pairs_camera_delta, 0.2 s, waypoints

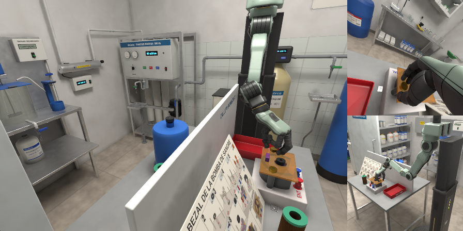R 427 136 731, 5 92 38, 59 28 -76, 35, tips 20 29 149, 31 83 150, 8 83 150, -13 48 80. Base. Camera 576, -5 -92 -38

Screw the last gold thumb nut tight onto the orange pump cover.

position x=+0 y=+0 z=+0 rotation rx=+0.0 ry=+0.1 rz=+0.0 grip=-10 thumb thumb_x=+0 thumb_y=+5 thumb_z=+0 index index_x=+0 index_y=-5 index_z=+0 middle middle_x=+0 middle_y=-5 middle_z=+0 ring ring_x=+0 ring_y=+0 ring_z=+0 | base forward=+0 left=+0 turn_left=+0.0
